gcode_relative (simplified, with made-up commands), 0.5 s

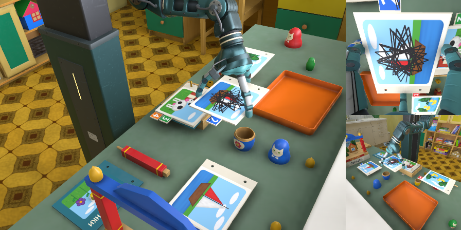R 38 -423 133, 0 0 -100, 54 84 0, 148, tips 0 -94 147, 80 46 147, -80 46 147. Base. Camera -632 -760 670, 60 50 -63, 60 -80 -7

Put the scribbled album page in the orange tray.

M100 (index) -0.1 0.0 0.8
